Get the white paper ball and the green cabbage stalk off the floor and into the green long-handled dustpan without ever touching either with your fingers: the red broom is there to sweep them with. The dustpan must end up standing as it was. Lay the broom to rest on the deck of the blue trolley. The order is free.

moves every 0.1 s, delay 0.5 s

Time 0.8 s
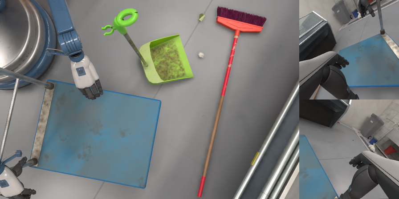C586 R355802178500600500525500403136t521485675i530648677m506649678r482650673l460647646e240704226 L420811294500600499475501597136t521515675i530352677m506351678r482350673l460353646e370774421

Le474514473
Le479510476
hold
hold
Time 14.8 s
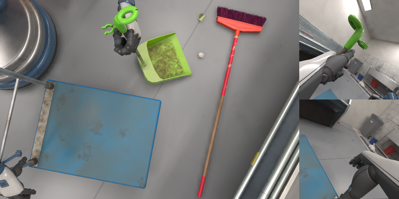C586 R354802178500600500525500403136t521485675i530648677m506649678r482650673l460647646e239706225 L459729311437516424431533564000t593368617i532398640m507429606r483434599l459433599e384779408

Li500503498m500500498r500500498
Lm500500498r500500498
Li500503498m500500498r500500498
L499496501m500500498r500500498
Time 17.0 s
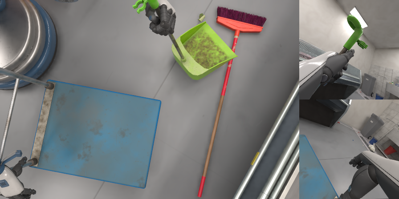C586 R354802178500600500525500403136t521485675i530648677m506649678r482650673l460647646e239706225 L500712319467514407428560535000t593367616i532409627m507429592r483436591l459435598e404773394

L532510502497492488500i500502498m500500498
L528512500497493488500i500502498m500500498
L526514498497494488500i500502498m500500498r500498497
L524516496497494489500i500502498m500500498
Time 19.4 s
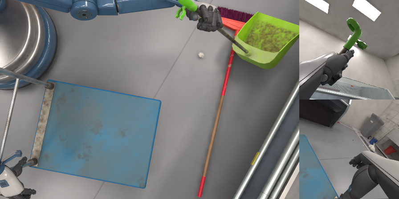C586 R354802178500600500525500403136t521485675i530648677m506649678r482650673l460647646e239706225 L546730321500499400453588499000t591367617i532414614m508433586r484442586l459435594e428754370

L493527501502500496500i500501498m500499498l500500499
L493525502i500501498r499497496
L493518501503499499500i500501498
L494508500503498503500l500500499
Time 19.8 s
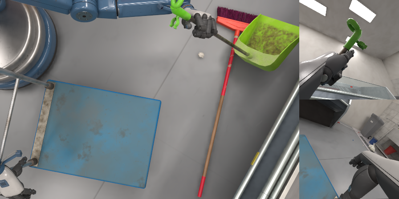C586 R355802178500600500525500403136t521485675i530648677m506649678r482650673l460647646e239706225 L543744317500497400459591497000t591367617i532414612m508433585r484443585l459435593e429753368

L495504500503498505500i500501498m499499498
L496503501502497507500
L494502500501497508500i500501498m500499498e468532497
L489499498502497509500m500499498e462535496
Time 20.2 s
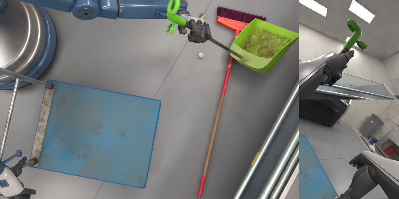C586 R354802178500600500525500403136t521485675i530648677m506649678r482650673l460647646e239706225 L541756318501497400457590497000t592368618i532414610m508434585r484443584l459435593e430752369

L485494497502497508500i501501498m500499498r500500498e461532496
L482489497502497507500m500499498r500499498e462527497
L481489497503498507500i500501498m500499498e463525500
L481489498503498507500m500499498r500499498e466522501
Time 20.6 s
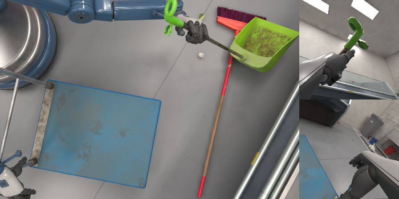C586 R355802178500600500525500403136t521485675i530648677m506649678r482650673l460647646e239706225 L539758317503499400451587498000t595370618i532415608m507434583r483441582l459434594e421762368

L481489499502498506500m500499498e469519502
L482490499502498505500i500501498m500499498
L483490499503498505500m500499498r499499498
L483490499503499506500m500499498
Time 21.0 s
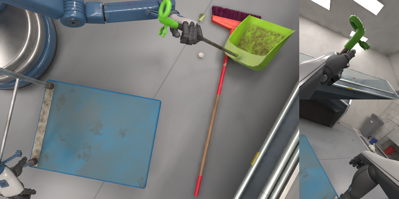C586 R354802178500600500525500403136t521485675i530648677m506649678r482650673l460647646e239706225 L532755316505504400445584500000t597371618i533415606m507435582r483440580l459435594e409773368

L483490500503499506500i500501498m500499498
L483490500503498505500m500499498r500499498
L483490501503498505500m500499498
L483491500503498506500i500500498m500499498
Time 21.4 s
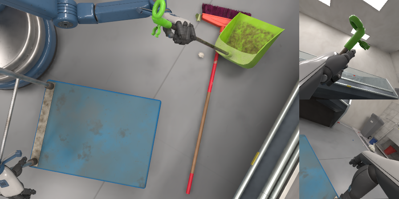C586 R354802178500600500525500403136t521485675i530648677m506649678r482650673l460647646e239706225 L525751315506507400441580502000t596371618i533415604m507435581r483440578l459435594e399779369

L484491499503498505500m500499498r500499498
L484491499503499505500m500499498
L483491499503499506500i500500498m500499498
L483492499503498506500m500499498r500499499
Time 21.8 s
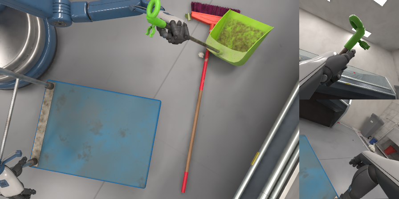C586 R354802178500600500525500403136t521485675i530648677m506649678r482650673l460647646e239706225 L518748314506511401436577505000t596371618i533416603m507436579r483440576l459435594e391784372

L484492498503498505500m500499498r500499499
L484492498503499505500m500499498
L484492497504499506500m500499498r500499499
L484492498504499506500m500499498e486502521
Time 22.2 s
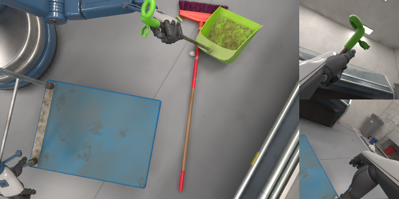C586 R354802178500600500525500403136t521485675i530648677m506649678r482650673l460647646e239706225 L511745314505514401431572507000t596371618i533415601m507436578r483439574l459435594e384787377

L484492499503498505500m500499498r500499498
L485493499503498505500m500499498
L485492500503499505500
L485492502503499506500r500499498
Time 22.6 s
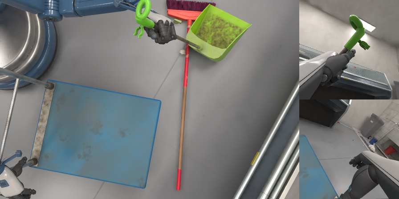C586 R354802178500600500525500403136t521485675i530648677m506649678r482650673l460647646e239706225 L504743312505518402427568509000t596371618i533415601m507437577r483439573l459435594e378788381

L485492504503499506500
L485493505503499505500
L485493506503499505500r499499498
L485493508502499505500
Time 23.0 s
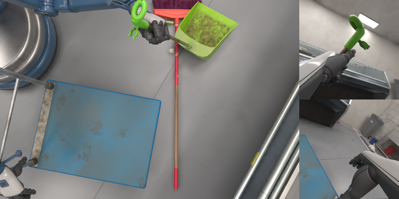C586 R354802178500600500525500403136t521485675i530648677m506649678r482650673l460647646e239706225 L498740312504521402422562510000t596370618i533416601m507437576r483440572l460435594e373789387

L486492509502499506500
L487493509502499506500r500499498
L490494507502499505500
hold
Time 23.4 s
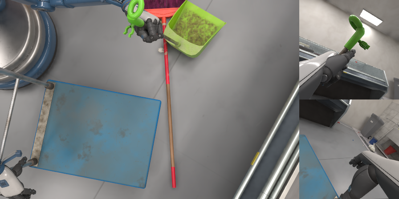C586 R354802178500600500525500403136t521485675i530648677m506649678r482650673l460647646e239706225 L491738313503523403418556511000t596370618i533416601m507437576r483440571l460435594e369789393

Lr500499498
L500498500501500501500
L499498501
Lr500499498
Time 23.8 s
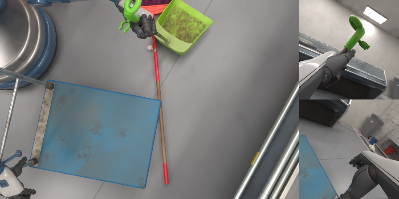C586 R354802178500600500525500403136t521485675i530648677m506649678r482650673l460647646e239706225 L486736317502523403414550511000t596370618i533416601m507437576r482440569l460435594e365789399

L499498501
L506496501500499501500
L515491503i500501498
L522483507500499501500
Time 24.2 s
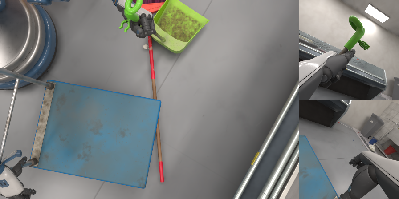C586 R354802178500600500525500403136t521485675i530648677m506649678r482650673l460647646e239706225 L486736317501524403413548511000t596370618i533416601m507437576r482441568l460436594e365789400

L525475510500498501500
L529470508499496501500r500499498
L534469504499495501500
L536476490500493500500
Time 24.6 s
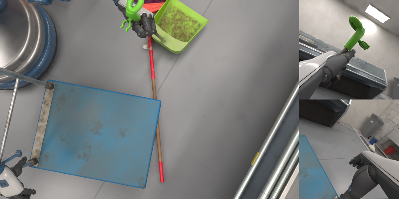C586 R354802178500600500525500403136t521485675i530648677m506649678r482650673l460647646e239706225 L489734317501523403413548510000t596370618i533416601m507437576r482441567l460436594e368788399

L535485475501491499500
L533492464501490499500
L533495461501490499500
L532496461501490499500
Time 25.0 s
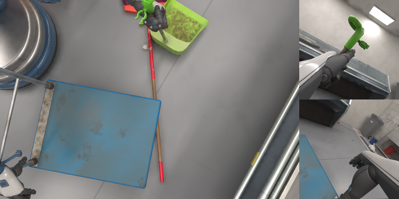C586 R354802178500600500525500403136t521485675i530648677m506649678r482650673l460647646e239706225 L505722320504518402410544504000t595369617i533417600m507437576r483441566l460436594e381783399

L532496461501489499500
L532496460501489499500e515496449
L532496460502489499500e514494444
L532496460502489499500e513492443
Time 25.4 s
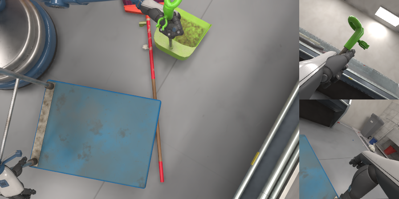C586 R355802178500600500525500403136t521485675i530648677m506649678r482650673l460647646e239706225 L518720306514516402410543494000t595369617i533417600m507437576r483441566l460436594e392781389

L532497460502489499500e511489441
L533497460502489499500e510485438
L532497460502489500500e509481436
L532497460501489500500e508477435
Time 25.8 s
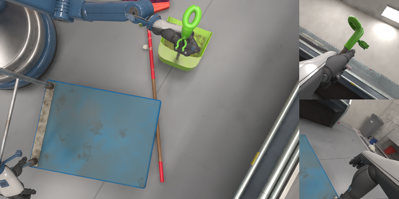C586 R354802178500600500525500403136t521485675i530648677m506649678r482650673l460647646e239706225 L534720290526514405411542482000t595369617i533417600m507437576r483441566l460436595e399779369

L533497460501489500500e507473434
L532497459502489501500e507467435
L532497460502489501500e508462437
L532497460502488500500e509455439
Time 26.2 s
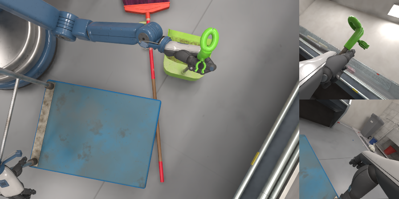C586 R354802178500600500525500403136t521485675i530648677m506649678r482650673l460647646e239706225 L550719273539513409414541469000t595369617i533417600m507437576r483441566l460436594e405773346

L532498459502488501500
L530497460502489501500
L527497464502490501500
L521501471502491501500
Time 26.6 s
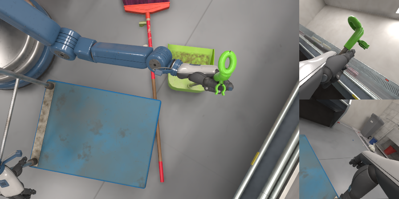C586 R354802178500600500525500403136t521485675i530648677m506649678r482650673l460647646e239706225 L566720257551511414418539457000t595369617i533417600m507437576r483441566l460436594e410760323

L513510480503494501500
L507516489503496501500
L502517496
L499512500
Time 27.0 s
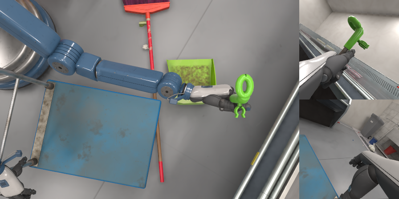C586 R355802178500600500525500403136t521485675i530648677m506649678r482650673l460647646e239706225 L581721241562510422425537445000t595369617i533417600m507437576r483441566l460436594e417740307

hold
hold
L498499501500500501500
hold
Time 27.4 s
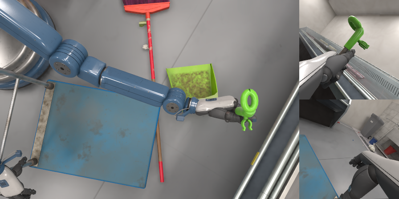C586 R354802178500600500525500403136t521485675i530648677m506649678r482650673l460647646e239706225 L585727235567511426429538441000t595370617i533417600m507437576r483441566l460435594e422731305

hold
L499497501498500501500t498497497i500503501m500499498r500499498l499500498
Lt510516509i498510526m500507507r500503502
L499498501t509556536i497498559m500504554r501515530l502503514
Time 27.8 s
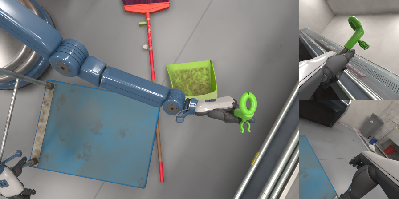C586 R355802178500600500525500403136t521485675i530648677m506649678r482650673l460647646e239706225 L585730235567513427429538442000t595370617i533417600m507437576r483441566l459435594e422731306

Lt480598555i497461570m499456596r502491586l504490544
Lt423620545i499425543m499418586r500425602l502451556
Lt422587520i501441512m499422541r498395566l499420533
Lr498424517l500442507
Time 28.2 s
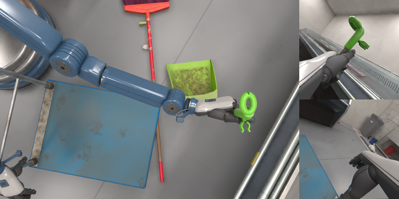C586 R354802178500600500525500403136t521485675i530648677m506649678r482650673l460647646e239706225 L586729235567512427429538441000t596373620i533423609m507439576r483442565l459435594e423731306

Lt483515496m499479499r499472498l499471494
Lr500491498
Lr500496499l500493497
Li500501501l499495498
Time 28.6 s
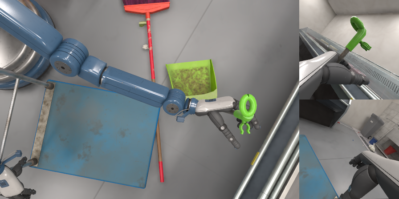C586 R354802178500600500525500403136t521485675i530648677m506649678r482650673l460647646e239706225 L586730235567512427428537441115t539501679i529357678m506372679r483381675l462385654e423731306

L495496504t499497501i500508501m500504500r500503500l499500500
L488495511t499493501i500511501m500508500r500507500l500504502
L481494520t500491501i500512500m500510500r500510500l501507504
L475492527499500500500t500489501i500510500m500510500r500510500
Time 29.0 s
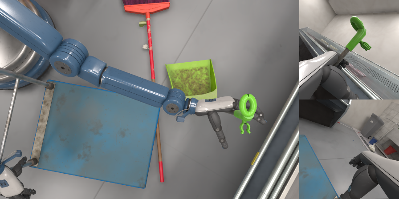C586 R354802178500600500525500403136t521485675i530648677m506649678r482650673l460647646e239706225 L586730235567512427428537441136t522516675i530352677m505351678r482351673l461355647e423731306

L471492532t500490500i500510500m500510500r500510500l500505502
L467491537i500510500m500511500r500510500l500505502
L465492541500500499500t500498498i500510500m500511500r500510500l500506503
L464495543501500500500t500499498i500510500m500511500r500510500l500506503
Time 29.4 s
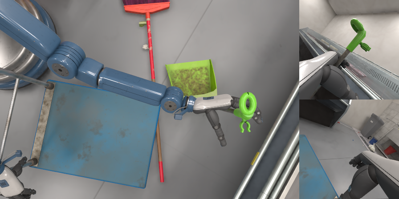C586 R354802178500600500525500403136t521485675i530648677m506649678r482650673l460647646e239706225 L581729240566513426428537441127t521510676i529364678m505359678r482358673l460358649e415738303

L465502541502501502500t500495500i500510500m500510500r500510500l500507503
L468514538505502503500t500491500i500510500m500510500r500511500l500508502
L473525536509502505500t500490500i501510500m500510500r500511500l500509501
L478534532511502507500t500489500i501505500m500511500r500511500l500509500
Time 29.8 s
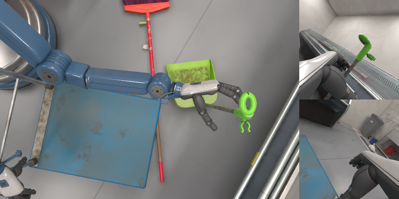C586 R354802178500600500525500403136t521485675i530648677m506649678r482650673l460647646e239706225 L567727255567513427428536441103t521499677i529378678m505374678r483372673l461365652e399752300

L480537528511503508500t500489500i500505500m500505500r500505500l500509500
L481540527512503508500t500489500m500505500r500505500l500509500
L481540528512503508500t500489500l500505500
L482540528512503508500t500499500i500501500m500501500l500505500
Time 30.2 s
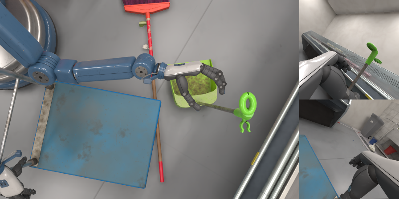C586 R354802178500600500525500403136t521485675i530648677m506649678r482650673l460647646e239706225 L553734272565523427425537445080t521491677i530391678m505387678r483386673l461377655e386763303

L482540528513503508500t500492499i500505499m500503499l500504500
L482541527513503508500t500499500i500499500m500500501l500501500
L482540527512503509500i500499500m500499500l500501500
L481541527512503509500t500500501i500497501
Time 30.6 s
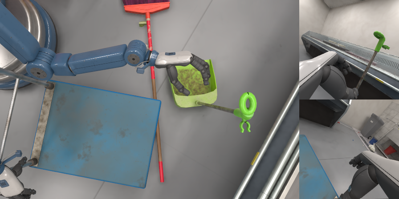C586 R354802178500600500525500403136t521485675i530648677m506649678r482650673l460647646e239706225 L544752284558542431419536454060t521477677i530396678m506395678r483394673l461388655e379772310

L481540527512503508500t500498500m501500500e491511517
L482540526513503508500m500501500e492510517
L482540526513502509500
L482541527512502509500
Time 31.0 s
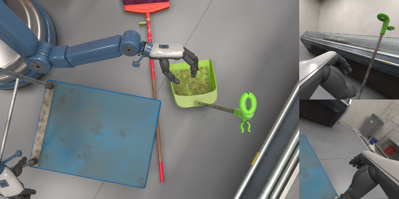C586 R354802178500600500525500403136t521485675i530648677m506649678r482650673l460647646e239706225 L535774298548563439412532465057t521474677i530396678m506395678r483394673l461391655e375779319

L482541526512503508500
L482540526512503508500
L482541526512502509500
L482541526513502509500
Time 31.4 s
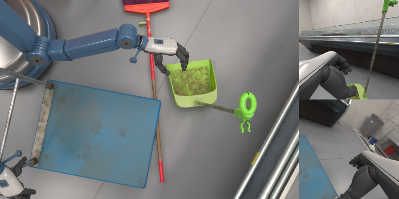C586 R354802178500600500525500403136t521485675i530648677m506649678r482650673l460647646e239706225 L528791308539577449408528472055t521472677i530395678m506396678r483394673l461392655e370784327

L482541525513503508500
L482541525512503508500
L482541526512502509500
L482541526512502509500
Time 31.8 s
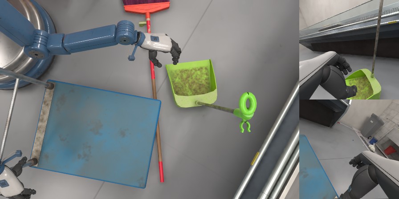C586 R354802178500600500525500403136t521485675i530648677m506649678r482650673l460647646e239706225 L519810320527589463404520480055t521472676i530395678m506396678r483394673l461392655e367788336

L482542525512502508500
L483544524512502507500
L485545520510502506500
L489548514507502504500e499502506
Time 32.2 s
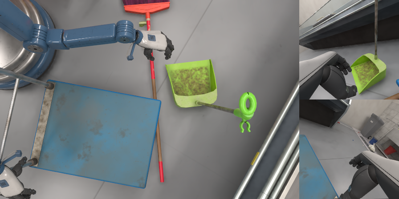C586 R354802178500600500525500403136t521485675i530648677m506649678r482650673l460647646e239706225 L511829332514597479402511486055t521472676i530395678m506396678r483394673l461392655e364791344

L493550509504501503500
L496547504502500501500
L499539501
L499529499
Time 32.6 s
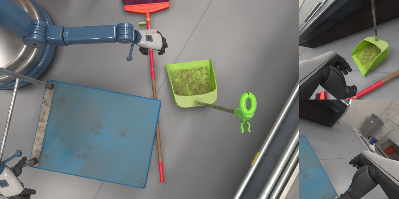C586 R354802178500600500525500403136t521485675i530648677m506649678r482650673l460647646e239706225 L503850343502600496400502490055t521472676i530395678m506396678r483394673l461392655e361792350

L500519499
L500508500500500499500
hold
L500497500
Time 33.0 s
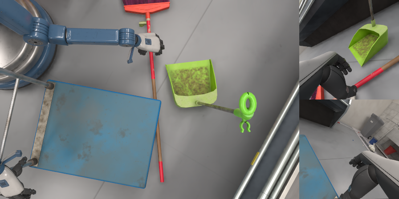C586 R354802178500600500525500403136t521485675i530648677m506649678r482650673l460647646e239706225 L501871345499600500400498491055t521472676i530395678m506396678r483394673l461392655e363792352

hold
hold
hold
L500498499
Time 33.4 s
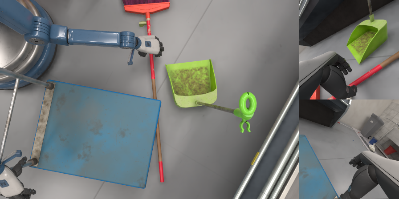C586 R354802178500600500525500403136t521485675i530648677m506649678r482650673l460647646e239706225 L501876345499600500400499491055t521472676i530395678m506396678r483394673l461392655e364792353

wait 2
L501507501
L503516501
L503524501
L503526501500499499500
